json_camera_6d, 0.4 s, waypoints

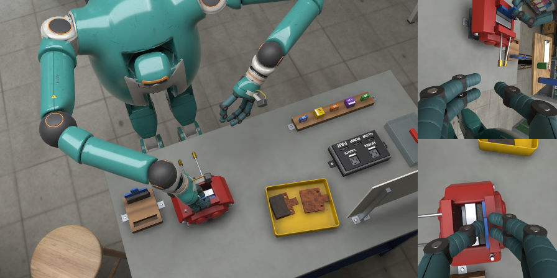R -19 174 1203, 40 37 84, 29 82 -50, 5, tips 0 -12 146, 12 10 146, -12 10 147. L 59 -62 1259, -49 75 45, -73 -7 -68, 18, tips 0 18 145, 12 -17 146, -12 -17 147. Base. Camera 2128, -5 -46 -89
{"right": {"position": [-0.019, 0.174, 1.203], "rotation": [0.867, -0.445, -0.224, 0.290, 0.816, -0.499], "gripper": 0.005, "thumb": [0.000, -0.012, 0.146], "index": [0.012, 0.010, 0.146], "middle": [-0.012, 0.010, 0.147]}, "left": {"position": [0.059, -0.062, 1.259], "rotation": [0.479, 0.659, -0.580, -0.731, -0.066, -0.679], "gripper": 0.018, "thumb": [0.000, 0.018, 0.145], "index": [0.012, -0.017, 0.146], "middle": [-0.012, -0.017, 0.147]}, "base": [0.000, 0.000, 0.000]}

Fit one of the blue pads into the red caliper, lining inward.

{"right": {"position": [-0.031, 0.156, 1.168], "rotation": [0.866, -0.447, -0.222, 0.293, 0.816, -0.498], "gripper": 0.018, "thumb": [0.000, -0.019, 0.145], "index": [0.012, 0.016, 0.146], "middle": [-0.012, 0.016, 0.147]}, "left": {"position": [0.059, -0.061, 1.259], "rotation": [0.484, 0.653, -0.582, -0.729, -0.067, -0.681], "gripper": 0.019, "thumb": [0.000, 0.019, 0.146], "index": [0.012, -0.017, 0.146], "middle": [-0.012, -0.017, 0.147]}, "base": [0.000, 0.000, 0.000]}
